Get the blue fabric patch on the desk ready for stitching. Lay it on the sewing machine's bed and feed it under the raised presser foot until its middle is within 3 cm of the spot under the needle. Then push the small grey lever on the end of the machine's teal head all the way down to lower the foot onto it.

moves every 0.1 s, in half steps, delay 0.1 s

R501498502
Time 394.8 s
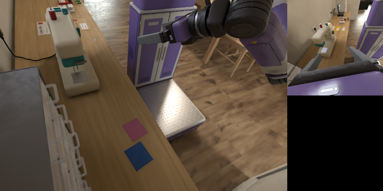C549 R510565372440554559567493574110e621571351

R500506493497498502500
R496522481494494505500
R494542465490490507500
R493558450487486512500
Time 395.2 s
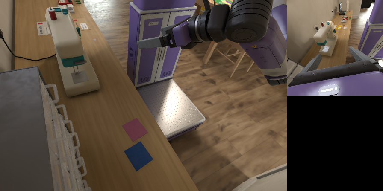C549 R509569368437554556565497576110e623573352

R493570438482482516500
R493576430479480518500
R491578427478480521500
R492576426481480524500
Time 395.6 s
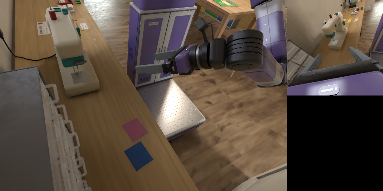C549 R507588352422550537551518584110e629588364

R492570426482478526500
R493564428483478525500
R491556432485478526500
R491548434487476527500
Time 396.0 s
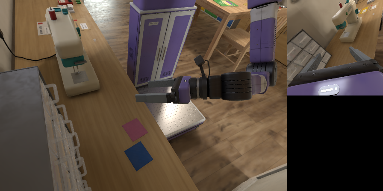C549 R506601337410539520534535587110e630598374

R491540437490476527500
R487534440491476529500
R487526442493474528500
R485518444497474527500
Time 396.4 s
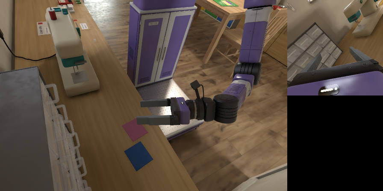C549 R503611323402519500509547588110e626607386

R484510445499472526500
R482506446502472526500
R479500446503472525500
R478496444507470522500
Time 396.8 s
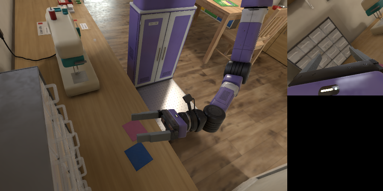C549 R499613309403497477479545587110e617611392

R475492446513470520500
R473488443517470520500
R471488444520470517500
R471490444522474513500
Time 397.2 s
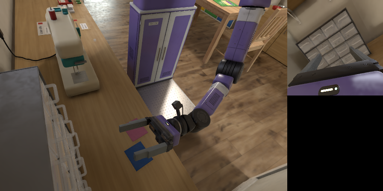C549 R494613297410488458456532584110e610611393

R472496449527476510500
R475500453530478507500
R480510463532482503500
R487522472534486499500
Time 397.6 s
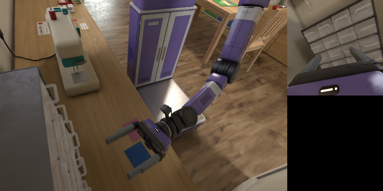C549 R488615286420496440440509579110e602608387

R500532487531488495500
R515542506524488489500e550470450
R523550520521488484500e547476463
R532556536522492479500e557472460
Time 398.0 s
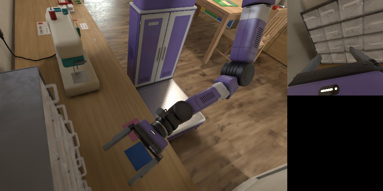C549 R491624286427514433432498573110e611602377

R544562552523496473500e569466459
R555568564523504470500e573460461
R559568569521510472500
R555566564518514477500
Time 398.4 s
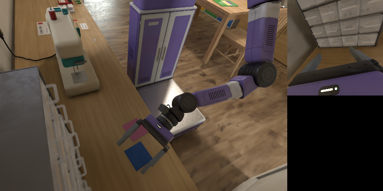C549 R501637297432536437432499573110e623597371

R545560554514518479500
R531546539511516484500
R521530524507512490500
R509516516
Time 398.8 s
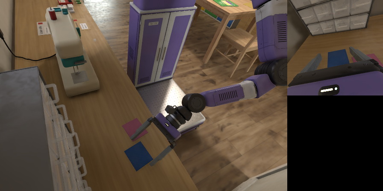C549 R510650307432551448440500580110e634589366

R503506508503504498500
R501502504
hold
hold
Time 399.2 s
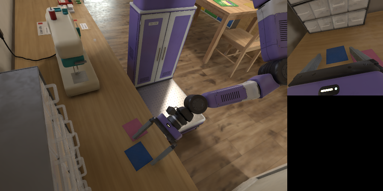C549 R511652308431553451442500581110e635586364

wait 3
R500496503
R500494503
hold
hold
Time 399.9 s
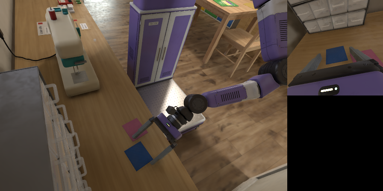C549 R511651309431553451442500581110e635586364

hold
R496512498
R494524495
R495524496
R497516500
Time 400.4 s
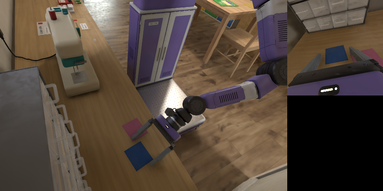C549 R510655308431553451442500581110e633588365

R498506501
R500504500499500498500
hold
R501504502499500498476
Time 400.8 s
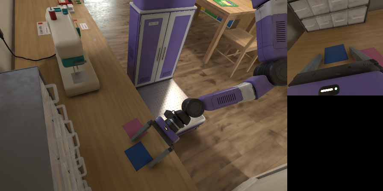C549 R510656308431553451442499581110e632589366

hold
hold
hold
R502502499
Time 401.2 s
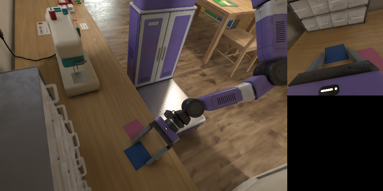C549 R510656308430552451442499581089e633589366

hold
hold
R500486510
R497468520
R489450538
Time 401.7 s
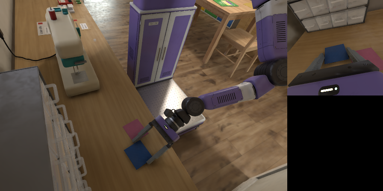C549 R509653310431553451442500581089e634588365

R483442555500502500500
R474448572500504500500e502502503
R462460586500504500500e488516511
R455472593500504500500e475524513
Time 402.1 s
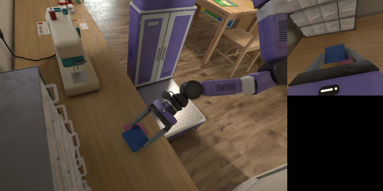C549 R505644323430553452443500582089e635587365

R453480595500506500500e469526515
R453484595500506500500
R454484592500506500500
R453482595500506500500
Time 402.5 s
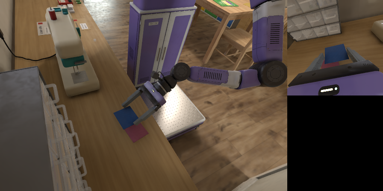C549 R494640343429553455447500585089e629593368

R453482595500506500500
R453484595498504501500e450530530
R453484595500504503500e448532534
R453482595500506500500e444526532
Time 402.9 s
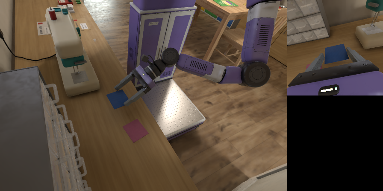C549 R482636367426553458450500587089e615600374

R453484595500506500500
R452486590500504500500
R449488585500504500500
R447492579498504501500
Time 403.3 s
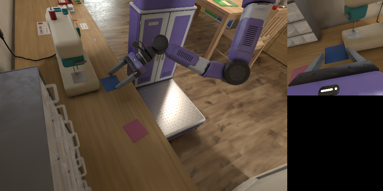C549 R473633385425554460453500588089e604603380

R447496572500504503500
R447500567
R447502559
R458502544
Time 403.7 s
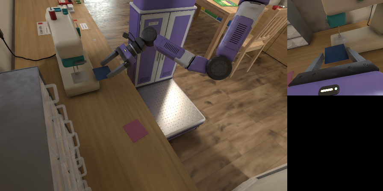C549 R460634400424553462455500589089e589604387

R470500527
R484500515
R492500509
hold
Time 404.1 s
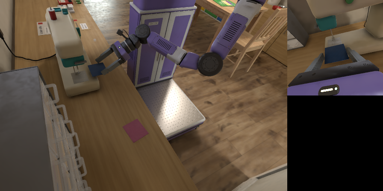C549 R454634406424553462455500589089e581603390

hold
hold
R501498502
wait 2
R503498500
hold
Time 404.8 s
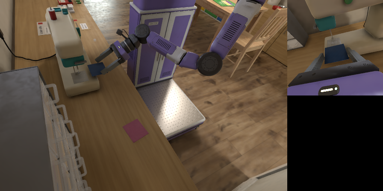C549 R454634406424553462455500589089e580603390

hold
hold
R493504498
R487512492
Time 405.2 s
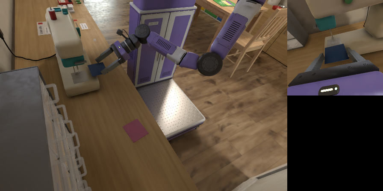C549 R454635406424553462455500589089e580603390

R479518488
R473522487
R468518484
R464510482
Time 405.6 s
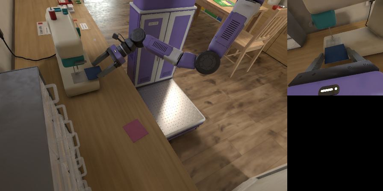C549 R449639403424553462455500589089e577602391

R462502483
R462498483
R461498481
R464498482
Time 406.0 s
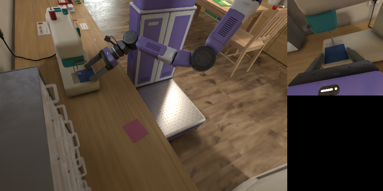C549 R440640398424553462455500589089e570598390

R472498486
R480498490500500500514
R488496494
hold
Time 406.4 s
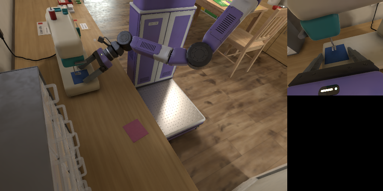C549 R434640395424553462455500589103e564594390

hold
R501498502
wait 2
R512490506
R527478513500500500460
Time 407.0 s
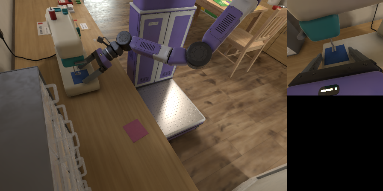C549 R434640395424553462455500589103e564594390

R540466517500502500460
R549456516500504500460
R554440505500506500460
R552430493500512500460
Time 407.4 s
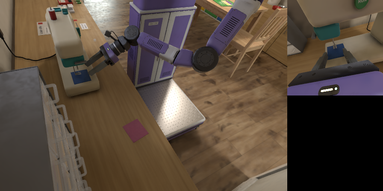C549 R445630399423553464458500591040e574597386

R546424478499516498460
R536422468499518498500
R518426464500518500500e529466446
R502434466500514500500
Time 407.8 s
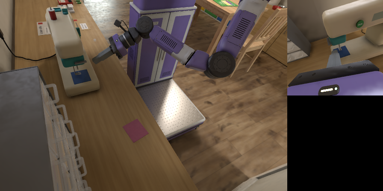C549 R453616393420553473468500595000e582594376

R489452476
R484472485500502500500
R488484494
R495490496
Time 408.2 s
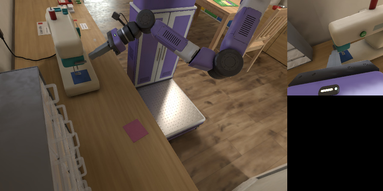C549 R450607389419553477473500596000e582587369

R499494498
hold
hold
hold
R490498497
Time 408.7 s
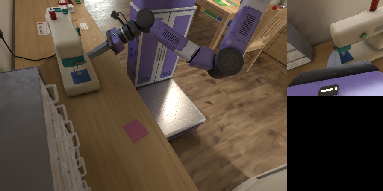C549 R450606388418553477473500596000e581586369

R481500492
R473502487
R470504487
R477512490
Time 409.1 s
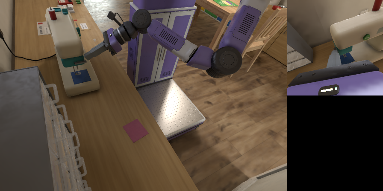C549 R445607386419553477473500596000e577584369

R488522494
R495524496
R497522500
R497522500
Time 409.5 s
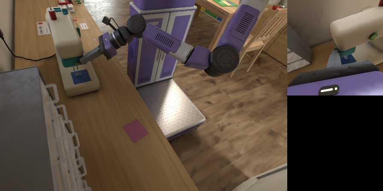C549 R442612384418553477473500596000e577585370

R494520499
R493518498
R496516498
R497512500
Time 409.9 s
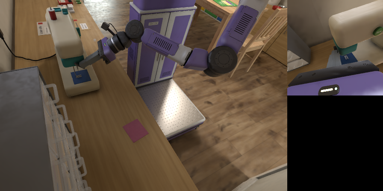C549 R441616384418553477473500596000e577586371

hold
hold
R497520500
R497526500
R497528500
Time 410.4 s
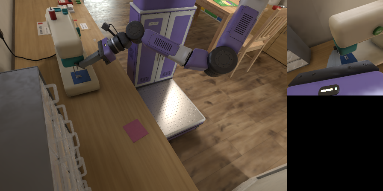C549 R441616384417551477473500596000e577587372

hold
hold
R497536500
R497542500
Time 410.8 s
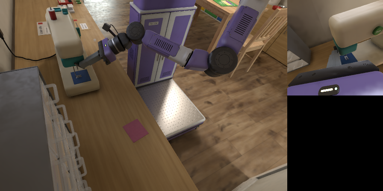C549 R441616384417551477473500596000e578587372

hold
R497544500
hold
hold
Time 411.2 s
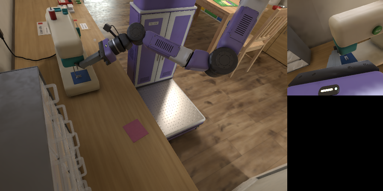C549 R441616384416549477473500596000e578588372

R511530504
R527518510
R546490515e528510494
R570464520e547514490
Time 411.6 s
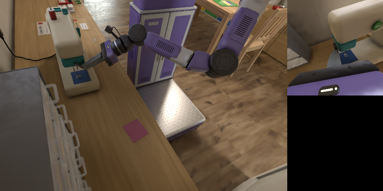C549 R444619385418552477473500596000e580589372

R586470521e562518493
R588484517502500499540e570522497
R568494511502500499540e557518500
R544496509499500498540e536510501
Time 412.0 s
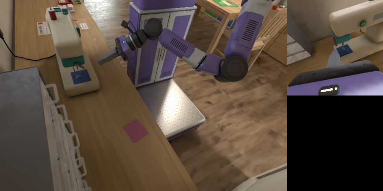C549 R461614389418553477473500596000e593594371

R526496505499500498540
R515498504500500500540
R506498501500500500540
R502498503500500500540
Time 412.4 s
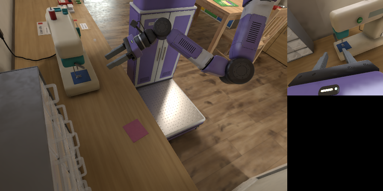C549 R468614390418553477473500596078e599595371

R501498502500500500522
hold
hold
hold
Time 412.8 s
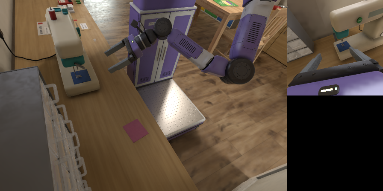C549 R468613390418553477473500596109e599595371

hold
hold
hold
hold
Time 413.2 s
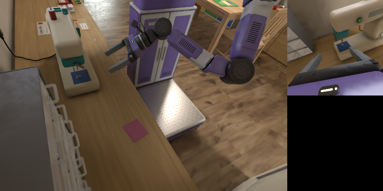C549 R468613390418553477473500596109e599595371

hold
hold
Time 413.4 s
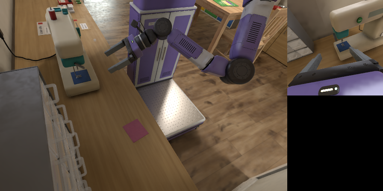C549 R468613390418553477473500596109e599595371

hold
hold
hold
hold
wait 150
done
